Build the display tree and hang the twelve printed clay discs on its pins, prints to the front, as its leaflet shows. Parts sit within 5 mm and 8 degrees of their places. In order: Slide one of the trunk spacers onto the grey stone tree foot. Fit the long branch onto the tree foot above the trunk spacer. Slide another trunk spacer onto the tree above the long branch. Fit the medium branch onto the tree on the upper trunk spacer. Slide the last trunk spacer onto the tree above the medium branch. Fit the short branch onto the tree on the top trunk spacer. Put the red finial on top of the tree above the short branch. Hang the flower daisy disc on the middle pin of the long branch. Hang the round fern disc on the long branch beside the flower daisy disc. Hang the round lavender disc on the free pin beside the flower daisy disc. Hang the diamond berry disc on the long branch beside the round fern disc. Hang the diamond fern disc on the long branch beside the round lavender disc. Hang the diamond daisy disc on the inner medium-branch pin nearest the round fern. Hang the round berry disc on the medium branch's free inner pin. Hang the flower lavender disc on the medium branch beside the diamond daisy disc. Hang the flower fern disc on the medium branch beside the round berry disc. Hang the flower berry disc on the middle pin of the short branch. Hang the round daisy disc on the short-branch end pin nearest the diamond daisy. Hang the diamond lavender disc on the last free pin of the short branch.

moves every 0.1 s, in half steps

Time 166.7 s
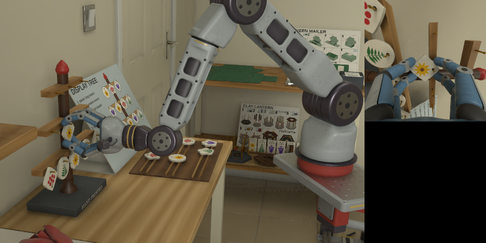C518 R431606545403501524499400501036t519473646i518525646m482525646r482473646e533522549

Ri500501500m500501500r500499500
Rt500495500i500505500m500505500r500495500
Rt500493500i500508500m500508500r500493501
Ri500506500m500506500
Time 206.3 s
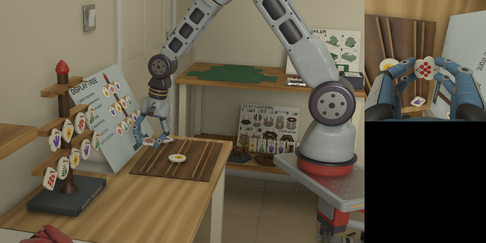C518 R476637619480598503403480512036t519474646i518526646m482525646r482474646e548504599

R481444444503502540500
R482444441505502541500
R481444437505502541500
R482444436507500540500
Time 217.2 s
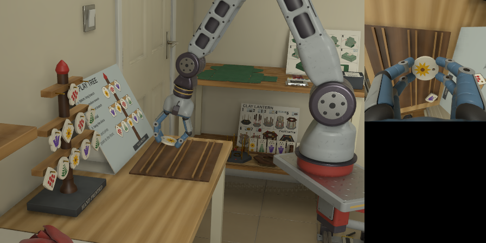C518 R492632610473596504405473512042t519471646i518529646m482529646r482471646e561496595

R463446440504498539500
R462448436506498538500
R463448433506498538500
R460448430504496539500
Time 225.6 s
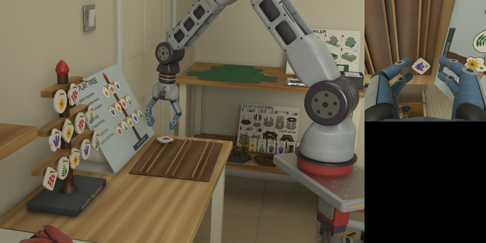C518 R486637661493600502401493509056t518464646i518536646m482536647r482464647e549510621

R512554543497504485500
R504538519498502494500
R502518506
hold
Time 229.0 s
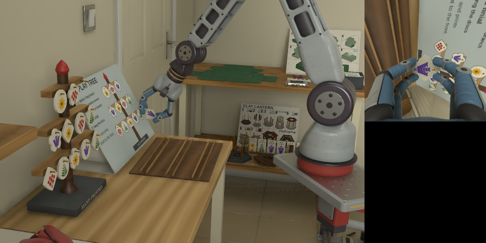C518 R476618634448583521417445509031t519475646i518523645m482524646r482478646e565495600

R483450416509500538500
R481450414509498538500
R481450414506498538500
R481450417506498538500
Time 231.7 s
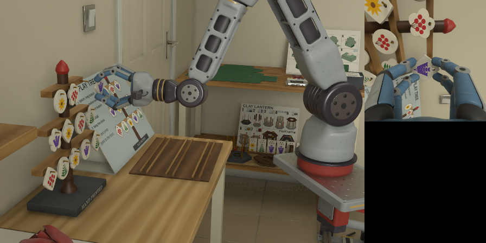C518 R446583572402501522499400500029t519475646i518520645m482523646r482480645e554500570

R474508472502498499500
R472506486502498499500
R473502497
R475500503
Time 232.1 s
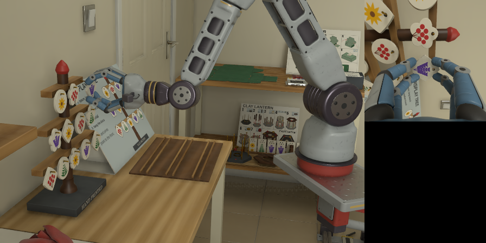C518 R441584569402501521499400499029t519475646i518520645m482523646r482480645e550502568

R476500505i501496499m501488497r501505499
R479500505
R487500502
hold
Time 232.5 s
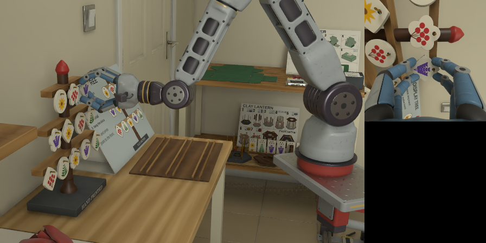C518 R437584570402501521499400499029t519475646i518520646m482523646r482480646e548503568

R500500500
Rt500509497i501496499m501488496r501505499
hold
hold
hold
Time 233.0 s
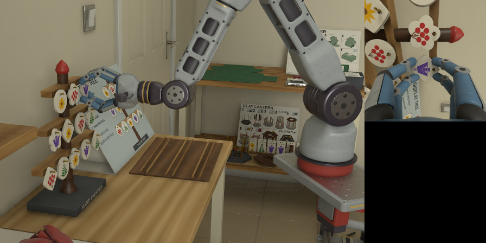C518 R437584570402501521499400499029t519476646i518521646m482523646r482480646e548503568

Rt499504499i500498499m500494498r500503499
Rt499500500i500499500m500500501r500501500
Rt500499500i500499500m500501500r500500499
Ri500499500r500500499
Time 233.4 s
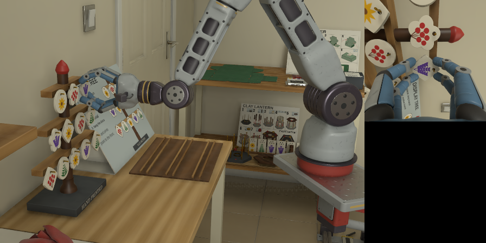C518 R437584570402501521499400499033t519474646i518523646m482525647r482477646e548503568

Rt500499500i500500499r500500499
Rt500499500m500501500
Rt500495500i500504500m500505500r500496500
Rt500492500i500510500m500508500r500491500
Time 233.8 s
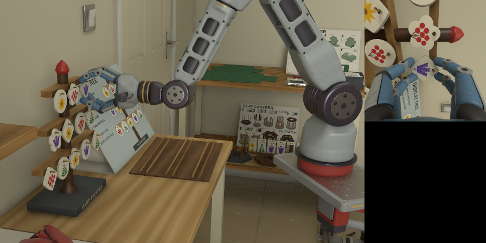C518 R437584570402501521499400499039t519470646i518526646m482528646r482474646e548503568

Rt499493500i500511500m500507500r500489501
Rt499497500i500507500m500503500r500494500
R509500498t500501500i500502500r500498500
R525500494r500501500
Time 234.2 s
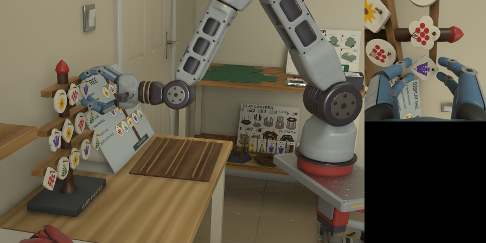C518 R439584570402501521499400499051t518466646i518534646m482533646r482466646e549503568

R546504488498500494500t500501501i500499501
R561512482497502485500
R572522476494504475500
R573532474493504468500
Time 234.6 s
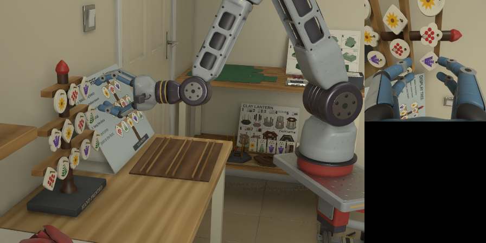C518 R451587566403513522487401502050t518467647i518533647m482533646r482467646e557498567

R570538473492504466500
R561544475491504467500
R552540479490502473500
R539530486493500480500
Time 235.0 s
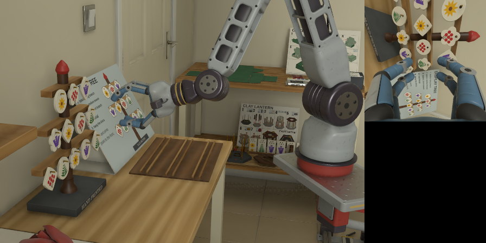C518 R464596561409534522467406508050t518467647i518533647m482533646r482467646e566494566

R526518491496500488500
hold
R502502499
R500500500
hold
R497502500t500499500i500502500m500502501r500498501
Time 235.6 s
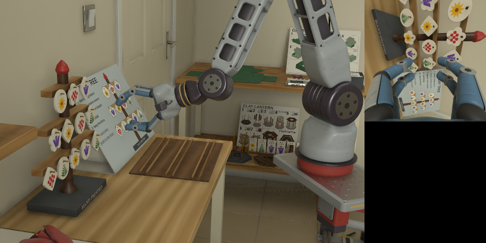C518 R466597561410537522464407509050t518467647i518533647m482533646r482467646e568493566

R486516495503500500500t500498500
R474532489505500504500m500501500
R457556479510500513500
R447574472512500523500
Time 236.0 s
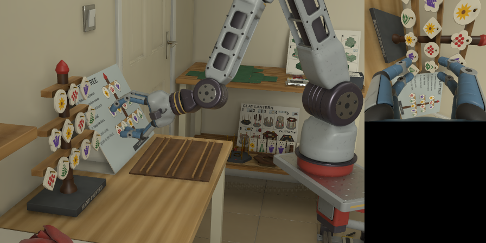C518 R461603559409533524467406506053t518465647i518535647m482534647r482465647e559498561

R437592469511498529500
R437594472508496531500
R433594477505496531500
R435582483503496530500
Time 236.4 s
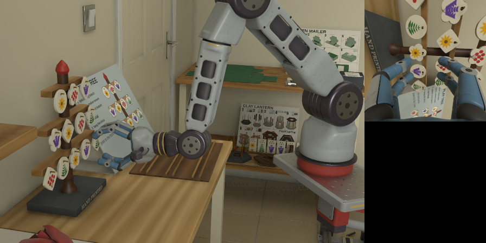C518 R448621553404513524487401500054t518465647i518535647m482534647r482465647e533522549

R444558492501498524500
R457532499499500518500
R476512501
hold
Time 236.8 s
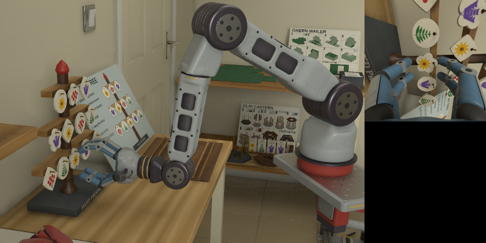C518 R439629552403500523500400500054t518465647i518535647m482534647r482465647e522537547

hold
hold
hold
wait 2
R490500503503500500500t500503499i500496499m500497499r500504499
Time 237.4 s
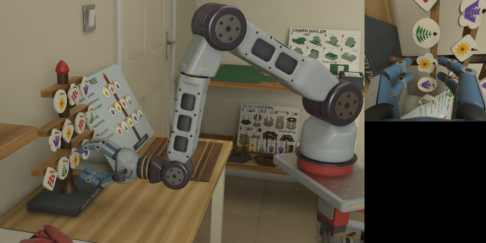C518 R439629552403500523500400500053t518465647i518535647m482534647r482465647e522537547

R482500506506502501500t500506499i500492499m500493499r500508498
R476500508507502502500t500501500i500499500m500499500r500501500
R478500507507502502500t500500501i500500501m500500501r500500501
R478500507508500501500t500503501i500498501m500498501r500503501
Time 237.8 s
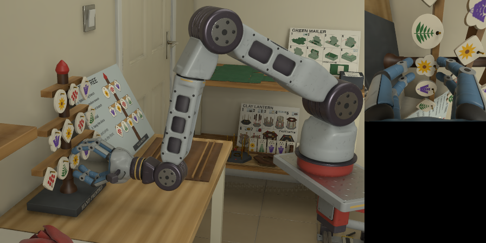C518 R434629554403498524501400495047t518468647i518531647m482531647r482469647e520539548

R481498504508500501500t500505500i500495500m500496500r500505500
R488500504t500506500i500494500m500495500r500506500
R494500502t500502500i500498500m500499500r500502500
Rt500505498i500493498m500494498r500506498
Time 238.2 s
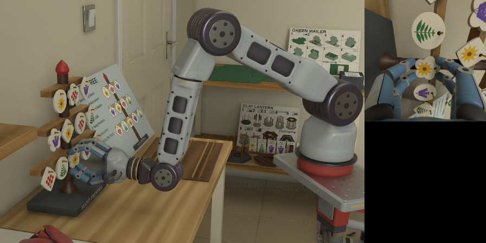C518 R432629554403496524502400492039t518473647i518528647m482528647r482473647e519541549

Ri500492498m500492498r500507498
R498502501500502500500r500506498
hold
hold
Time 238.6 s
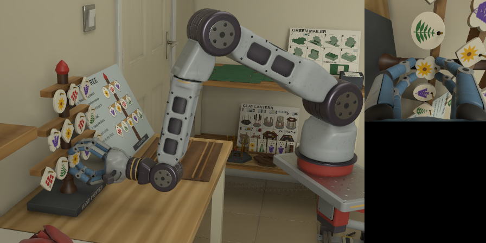C518 R432629554403495525503400492037t518474646i518527646m482528646r482475646e519541549

Rt500503500
hold
hold
R500504500497496500500
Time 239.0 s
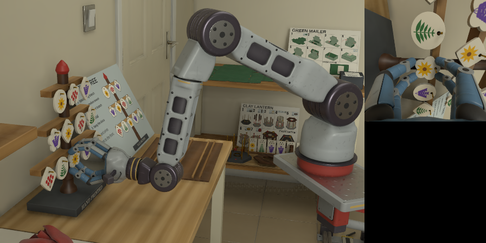C518 R432629554403495524503400492037t518474646i518527646m482528646r482475646e519541549

R504504499491490502500
R504504499488488501500
R506504498490488503500
R504502499494492502500
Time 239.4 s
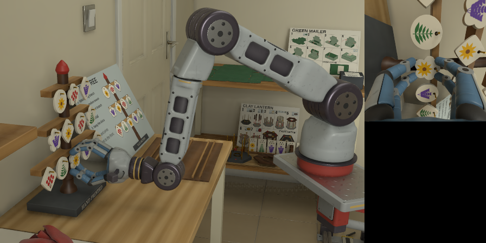C518 R433629554402495517505400499037t519474647i518527646m482527646r482475646e518541551

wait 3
Rt500502499i500496499m500497499r500503499
Rt500501500i500499500m500499500r500501500
Rt500499500i500501500m500501500r500499500
hold
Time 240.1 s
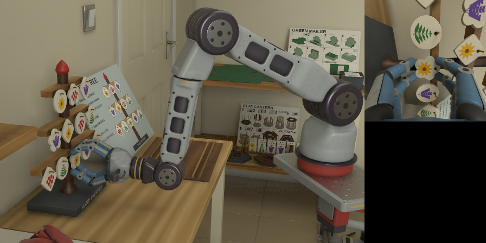C518 R433629554401495517505400499040t519473647i518528646m482528646r482473646e518541551

Rt500499500i500501500m500501500r500499500
Rt500499500i500501500m500501500r500499500
Rt500496500i500505500m500504500r500496500
Rt500495500m500505500r500495500
Rm500503500
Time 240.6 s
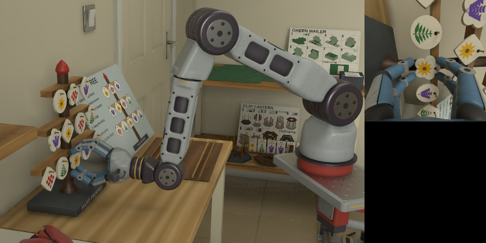C518 R433629554401495517505400499047t519469647i518532646m482531646r482470646e518541551

Ri500501500
R508500497
R522500493r500499500
R536500491
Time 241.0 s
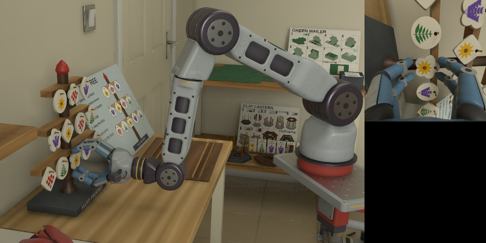C518 R435629553401495517504400499050t519467647i518533646m482532646r482468646e519540551

R542500489
R534500492
R519500496
hold
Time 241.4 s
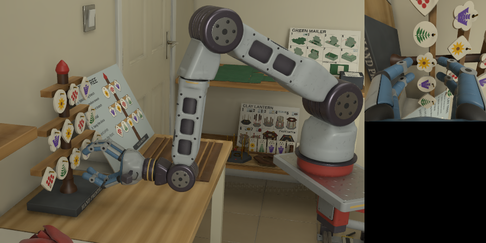C518 R441629552401495516504400499050t519467647i518533646m482532646r482468646e520539548

hold
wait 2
R510488497500500497500
R522474493501500494500
R538456487502504486500
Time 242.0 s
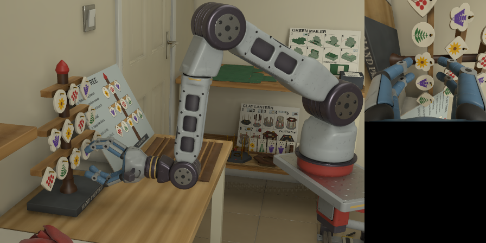C518 R444627551401497516503400499050t519467647i518533646m482532646r482468646e523536548

R547444483503508478500
R559430479503510473500
R565426480500510470500
R570424480495510469500
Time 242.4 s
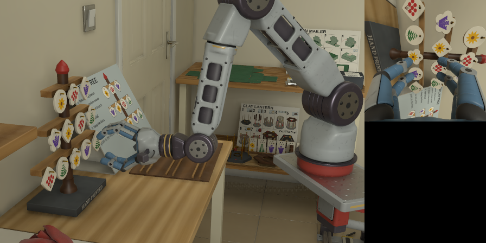C518 R455615547403514522486401497050t519467647i518533646m482532646r482467646e540516547

R571426482490508470500
R568434484486506471500
R560442488487502475500
R546454491488500484500
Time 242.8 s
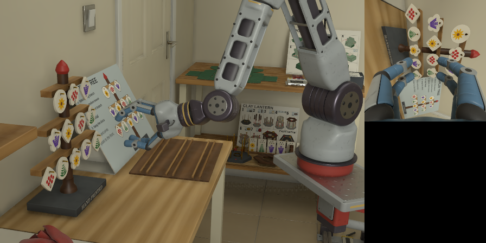C518 R469602544409534524467406506050t519467647i518533646m482532646r482467646e564497554

R532470493
R516484495496500498500
hold
hold
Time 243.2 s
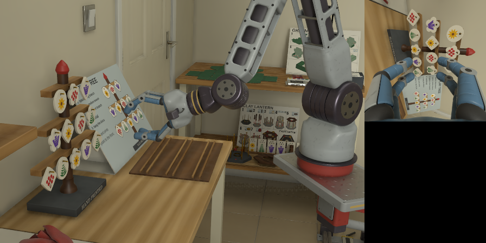C518 R473597543410537522464407509050t519467647i518533646m482532646r482467646e571494558

hold
hold
hold
hold
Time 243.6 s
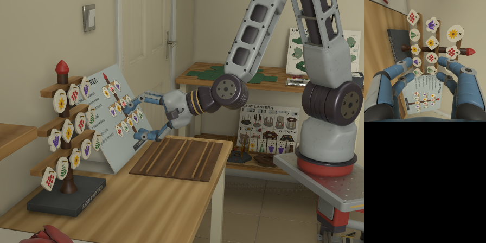C518 R473598543410537522464407509050t519467647i518533646m482532646r482467646e571494558

hold
hold
hold
hold
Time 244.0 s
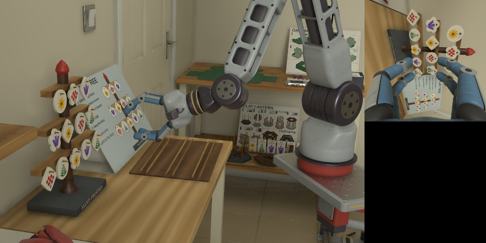C518 R473598543410537522464407509050t519467647i518533646m482532646r482467646e571494558

done
